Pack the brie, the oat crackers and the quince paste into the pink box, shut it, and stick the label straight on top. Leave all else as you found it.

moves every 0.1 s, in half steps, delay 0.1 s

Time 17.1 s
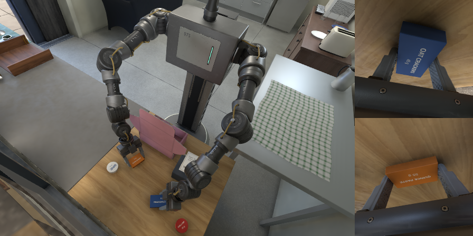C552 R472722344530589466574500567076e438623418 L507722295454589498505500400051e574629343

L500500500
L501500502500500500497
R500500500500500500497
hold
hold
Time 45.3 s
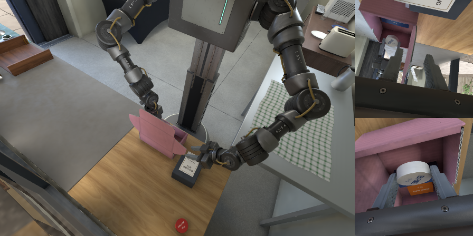C552 R495708388520597487554500584055e444601426 L535677338438567540447501415037e621595345

R500550500 L501500502
R500538500
R501532502e514532515
R500526500e511530514
R499518503e507520510
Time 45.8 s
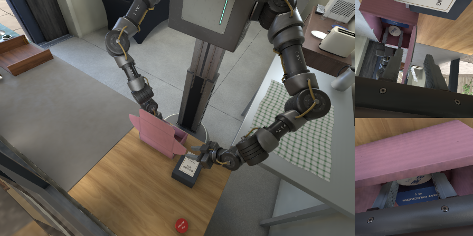C552 R495719388520597487554500584055e449608428 L536677339438567540447501415037e621595346

R500508500500498500513e504510503
R500502500e502502499
Re502502499
hold
hold
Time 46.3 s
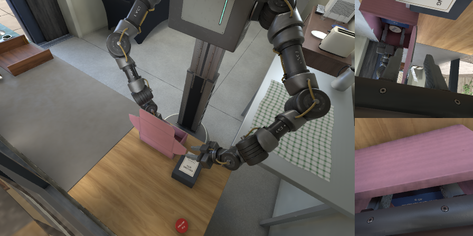C552 R495721388520597487553500585068e449610428 L535677339438567540447501415037e621595345

R500498500
hold
hold
hold
R500484500
R500466500
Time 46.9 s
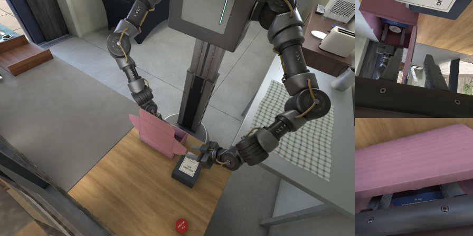C552 R495721388520597487553500585068e449609428 L535677339438567540447501415037e621595346

R500444500
R499430503502502499468
R495418509501502497500
R490418520501500493500e444446507
R474428542504500485500
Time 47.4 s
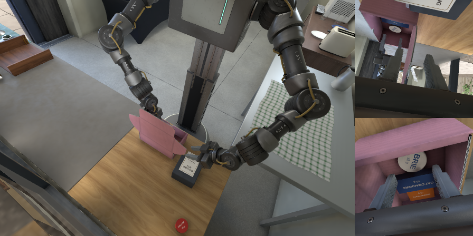C552 R495705389521597487554500584047e438599428 L536677339438567540447501415037e621595346

R455436558506500477500
R434442557505502473500
R421444543500502473500
R412450525496502473500
R407454510494502474500e432462580
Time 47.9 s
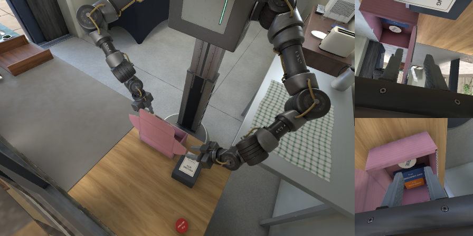C552 R480689400539591488554488583036e416589447 L535677339438567540447501415037e621595346

R403458492489504477500e446466571
R405460478484504477500
R415466468478504477500
R432472460472504478500
R463480460469502482500
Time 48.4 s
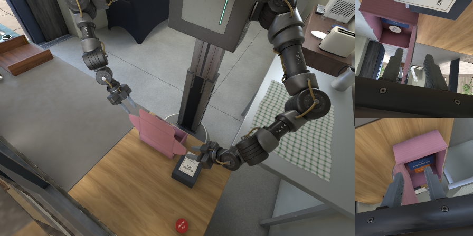C552 R458679396556579475553488584036e406584462 L535677339438567540447501415037e621595345

R490486465472502487500
R509492473478502491500
R511496481484502494500
hold
hold
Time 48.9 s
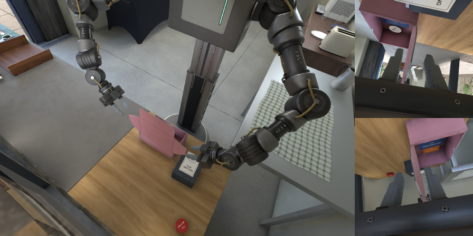C552 R456677389563567460554500584036e406589466 L536677339438567540447501415037e621595346

hold
R507506496500500500490 L494506505498500501489
R515514490 L486514509
R524522486 L480524514
R527526482 L477528516
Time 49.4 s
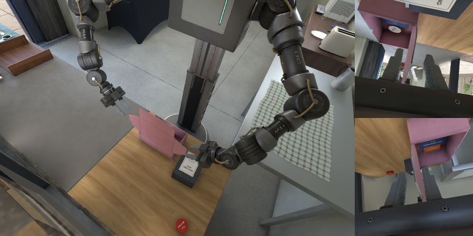C552 R458679388563567460554500584026e408591464 L534678340437567540447500415026e619597346

R527528482 L473530518
R525528483 L473528518
R521524488 L478522515
R517516489 L486518511
R509510496
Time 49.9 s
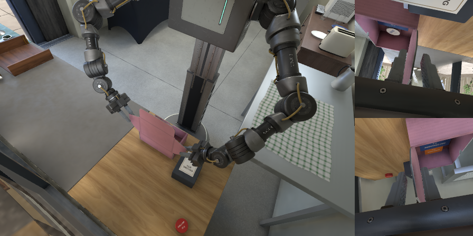C552 R464685384563567460554500584026e412596459 L528685344438567540447501415026e614602348

L496504502
R500500500
R500498500500500500474 L498498501500500500474
L500498500
hold
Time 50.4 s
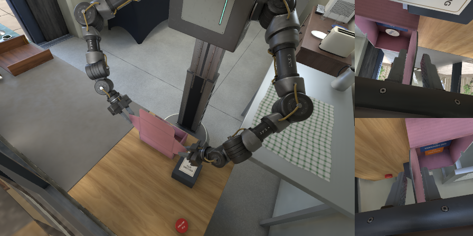C552 R465686383563567460554500584026e412596459 L527686344438567540447501415023e613602348

hold
hold
hold
L501500502500498500500
R503500501500506500500 L502500504500494500500e513498500
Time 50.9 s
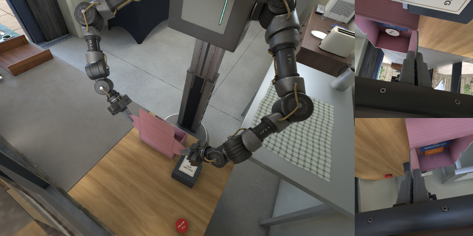C552 R465686383563567460554500584002e412596459 L527686344437567540447501415002e613602348

R504500505500512500500e494502516 L503500505500488500500
R508500507500522500500 L504500509500478500500
R509500509500530500500 L505500511500470500500
R512500512500536500500 L505500515500464500500
R512500512499538498500 L505500515501462502500
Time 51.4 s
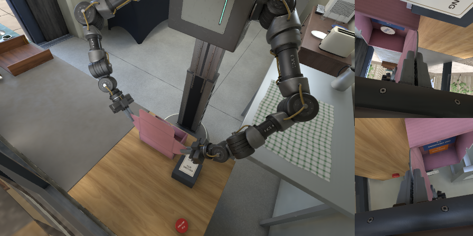C552 R466686385555567451567500574002e411599466 L528686346432568528462500408002e624605351

R514500511499540498500 L503500516501460502500
R513500509499540498500e504524531 L502500517501460502500
R514500506499540498500 L502500517501462502500
R514500506499538498500 L499500516501462502500
R516500506499538498500 L499500516501462502500
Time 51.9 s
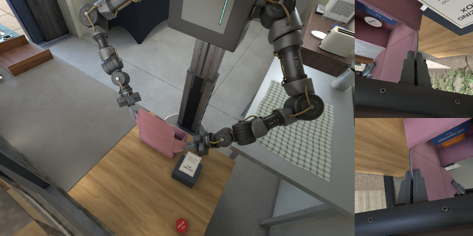C552 R469686387535567435588500547002e412605475 L529686349426568504495500400002e635611359

R516500506500538500500 L497500517501462502500
R515500504500540500500 L497500517501462502500
R517500503499540498500 L494500516500460500500
R516502501499538498500 L494500516500462500500e497534530
R515500499498538501500 L493502517501462502500e493536530
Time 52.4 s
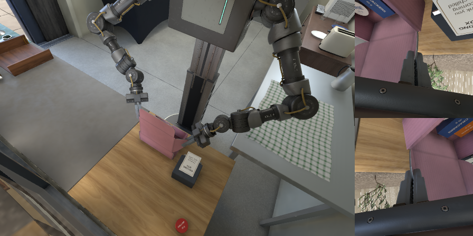C552 R473686389511567427599500515002e418616478 L528686353430568478529500404002e638618368

R517500498498538501500e545548492 L492502515499462503500
R517502498497538499500e551550486 L492502515499462503500
R517502498496538500500 L490500516499462503500
R517502498496538500500 L490502516497462504500
R517502498495538503500 L490502516495464504500
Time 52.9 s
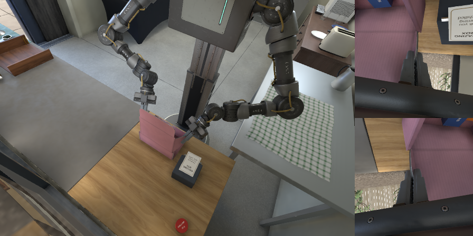C552 R476686388486566427598501481002e432629474 L527686357440567455559499420002e633630379

R519504498492538502500 L490504516494464505500
R521504497490536503500e613556467 L489506514493464508500
R523504498487534504500e638572515 L490506516492464511500
R521508501481532507500e650574556 L493508517486468513500
R518512509476528510500e639560570 L494512521481474516500
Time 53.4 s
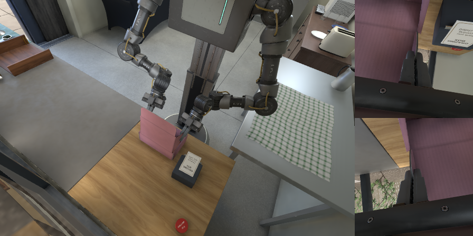C552 R481687388461561431587501451002e462644473 L525687360455561435582500443002e618644396

R513516514471516514500e599536561 L501516520474484519500
R511518514469506518500e569522551 L506518517469494519500e494520565
R509520514466502521500e558516541 L507520514466498521500e501516562
R509520514467500523500e558512532 L509522514465500519500e497516562
R507520514471494523500e547508528 L510520511468506516500e495512549
